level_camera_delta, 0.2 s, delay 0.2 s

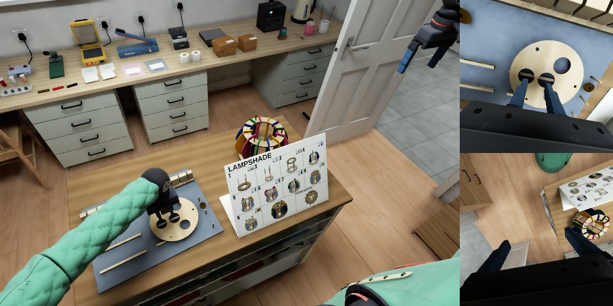R 600 433 745, 0 100 0, -95 0 -31, 110. L -207 893 464, 0 100 0, 87 0 48, 34. Base. Camera 970, 2 76 65, 100 -3 0

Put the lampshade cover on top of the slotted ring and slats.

R500500500 L502525498 B500500500
